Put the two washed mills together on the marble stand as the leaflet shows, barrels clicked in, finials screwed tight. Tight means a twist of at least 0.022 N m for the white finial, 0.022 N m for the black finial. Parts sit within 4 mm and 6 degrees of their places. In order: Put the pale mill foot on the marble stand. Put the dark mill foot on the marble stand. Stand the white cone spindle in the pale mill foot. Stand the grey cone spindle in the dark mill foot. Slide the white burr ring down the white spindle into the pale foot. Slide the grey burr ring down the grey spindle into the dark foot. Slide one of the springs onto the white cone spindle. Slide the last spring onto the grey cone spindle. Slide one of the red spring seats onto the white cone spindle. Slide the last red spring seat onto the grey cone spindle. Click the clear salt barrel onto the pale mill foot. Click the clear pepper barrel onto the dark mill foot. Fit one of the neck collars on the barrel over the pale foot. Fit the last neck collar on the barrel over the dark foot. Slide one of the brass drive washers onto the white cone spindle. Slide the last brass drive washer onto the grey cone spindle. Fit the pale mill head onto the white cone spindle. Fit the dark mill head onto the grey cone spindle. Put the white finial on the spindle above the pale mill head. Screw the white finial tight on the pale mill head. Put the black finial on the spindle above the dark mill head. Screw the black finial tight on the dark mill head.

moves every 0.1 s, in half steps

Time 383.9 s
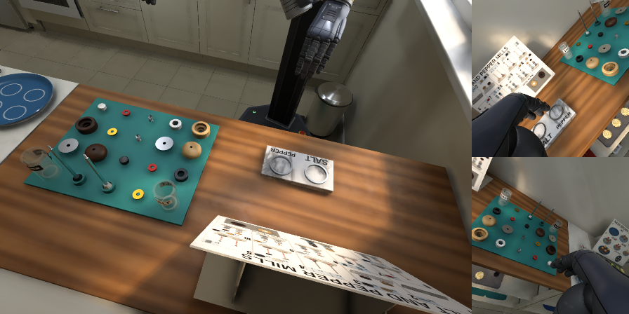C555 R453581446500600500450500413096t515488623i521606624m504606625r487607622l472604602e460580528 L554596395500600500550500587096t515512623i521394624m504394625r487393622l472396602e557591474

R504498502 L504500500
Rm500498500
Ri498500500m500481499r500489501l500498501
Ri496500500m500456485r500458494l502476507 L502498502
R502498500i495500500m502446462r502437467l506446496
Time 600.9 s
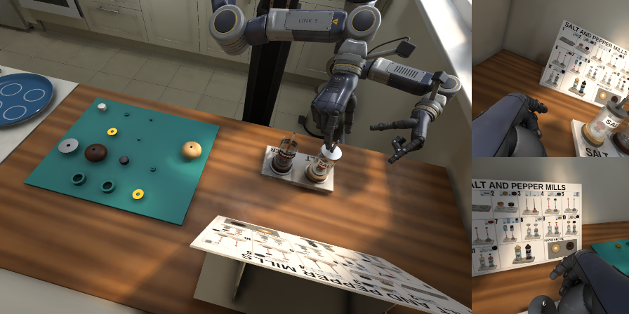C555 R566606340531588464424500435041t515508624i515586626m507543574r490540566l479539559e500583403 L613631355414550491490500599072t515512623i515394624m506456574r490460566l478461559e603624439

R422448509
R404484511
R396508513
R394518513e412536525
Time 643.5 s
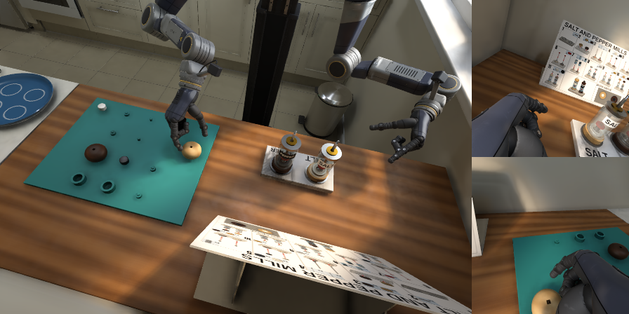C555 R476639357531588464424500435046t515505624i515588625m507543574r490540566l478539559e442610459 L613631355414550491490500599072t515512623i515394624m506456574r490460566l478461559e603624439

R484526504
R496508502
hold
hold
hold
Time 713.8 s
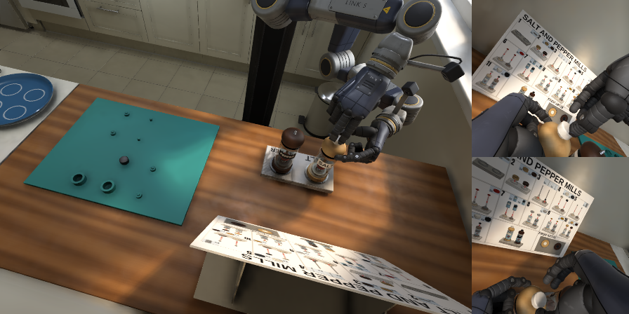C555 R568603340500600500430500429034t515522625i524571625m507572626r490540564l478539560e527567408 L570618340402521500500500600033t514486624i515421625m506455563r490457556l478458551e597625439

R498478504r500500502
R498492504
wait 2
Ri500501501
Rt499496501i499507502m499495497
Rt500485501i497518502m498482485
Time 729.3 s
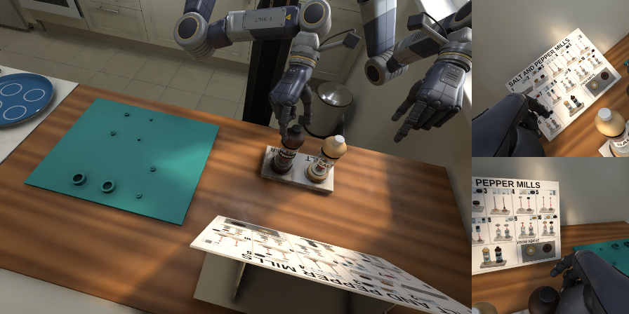C555 R543610347530588464424500435048t515503625i515590625m506543573r490541561l478539557e479591407 L594595338480597484544524587055t515501625i515406626m506457574r490460566l479461560e625610417

Rr500500502l501500504
R496500504496498494500r500500502l500500502
R492504506488496488500r500500502
R488510508482494482500r500500502
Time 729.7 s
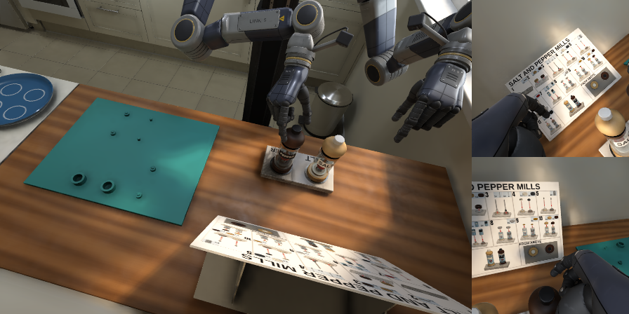C555 R542610347536584460425501434049t515503624i515591626m506543574r490541564l478539560e476593409 L594595338480597484544524587055t515501625i515406626m506457574r490460566l479461560e625610417

R488512508478490476500
R488512508476490474500m500500501r500499501
R488512510476490474500r500499501e452544560
R488514510476490474500e454542566 L490500506
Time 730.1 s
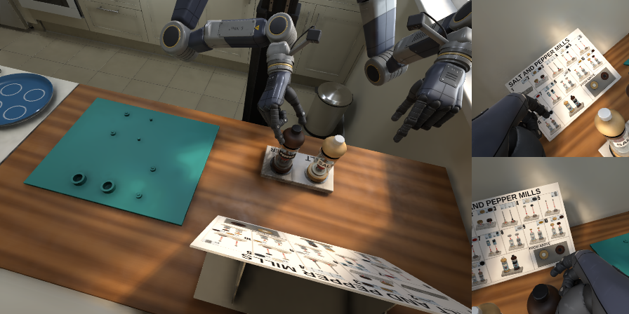C555 R541612348552570451430503429049t515503624i515591626m506543574r490540566l478539560e465603420 L594595338480597484544524587055t515501625i515406626m506457574r490460566l479461560e625610417

R488514508476490474500e461542574 L472500510
R492514506476490474500e471540578 L452498516
R494514504476490474500e481538576 L434498520
R498514502476490474500e491536574 L426500523
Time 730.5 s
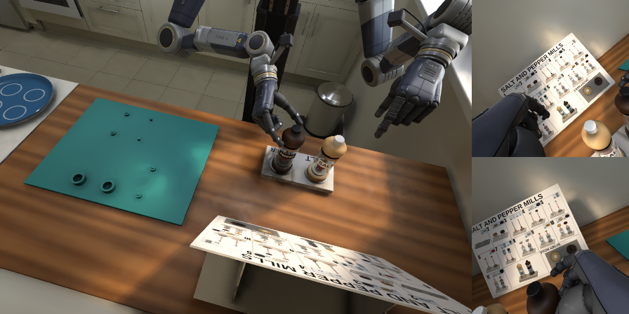C555 R540615348568549445436503423049t515503624i515591626m506543575r490540566l478539560e459612437 L584595340480597484544524587055t515501625i515406626m506457574r490460566l479461560e622612416

R500514500476490474500e501532570 L422500523
R504512498476490474500e514530564 L422498523
R506510498478492476500e526530560 L422500523
R506510498484494482500e528522542 L422500525
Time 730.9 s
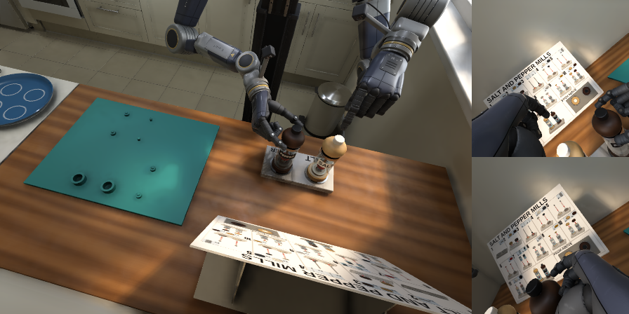C555 R541617347579523444442501419049t515503624i515591626m506543575r490540566l478539560e462619451 L565595345480597484544524587055t515501625i515406626m506457574r490460566l479461560e617613414

R506506498492496492500 L422500525
R504502500 L424506523
L426516521
Rt500508500i500493500 L440534518
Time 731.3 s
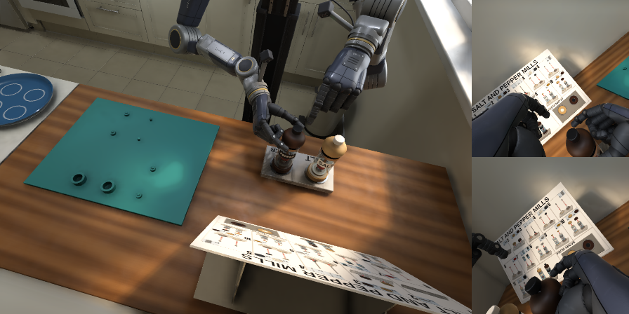C555 R542618347580521444443500418049t515503624i515591626m506543575r490540566l478539560e464620453 L549598350480597484544524587055t515501625i515406626m506457574r490460566l479461560e612614411

Rt500512500i500489500 L462554514
R500498502t500511500i500490500 L482558510e484528556
Rt500510500i500490500 L494550504
Rt500505500i500494500m500500499 L500532502
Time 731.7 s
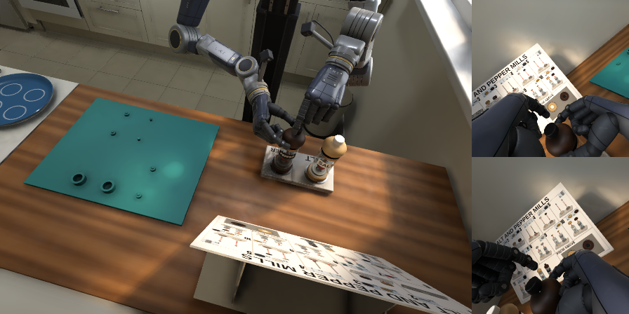C555 R542618347580521444443500418034t515513625i515581626m506543575r490540566l478539560e464620453 L545610351480597484544524587055t515501625i515406626m506457574r490460566l479461560e607619421

Rt501516498i501484498m500500497r500500498l501501498 L500514502
Rt502527494i503474494r500500497
Rt502527494i503473494m500500497r500500497l501500497
Rt502530493i503470493m500500497r500500497l501500497
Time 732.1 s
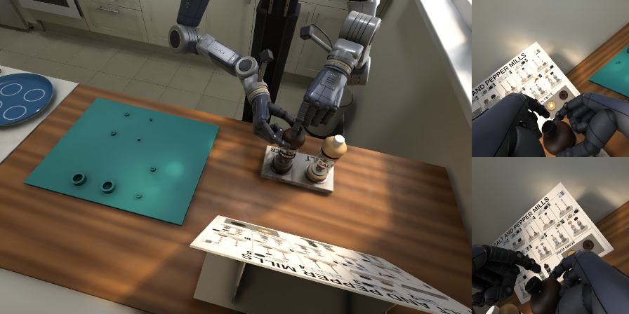C555 R542618346580521444443500418032t515514624i515580625m506543571r490540563l479539557e464620453 L545610351480597484544524587055t515501625i515406626m506457574r490460566l479461560e606620423

Rm500500497r500500497
Rm500500497r500500497l500500498
Rm500500497r500500497l500500498
hold
